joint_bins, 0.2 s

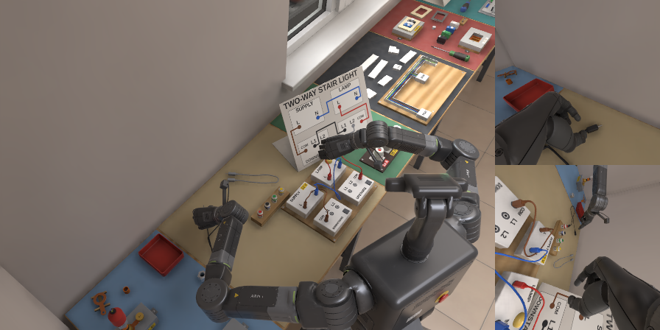R joints 71 53 -59 115 71 -56 -40, 524 -148 191, 64 -5 -77, 9 100 1, 10, tips 15 29 125, 15 65 125, 7 44 74, -10 40 66, -21 39 60. L joints 66 50 -73 95 24 -76 131, 618 325 56, 53 -21 -82, -36 -93 0, 10, tips 15 -29 124, 15 -64 125, 7 -43 74, -10 -41 66, -22 -39 60. Torso joints 273. Base. Camera -217 588 1379, 55 -30 -78, -51 -86 -3

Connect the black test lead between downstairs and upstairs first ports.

128 128 128 128 128 128 128 29 128 128 128 128 128 128 128 128 128 128 128 128 128 128 128 126 124 127 121 126 132 128 26 128 128 128 128 128 128 128 128 128 128 128 128 128 128 128 128 128 128 128
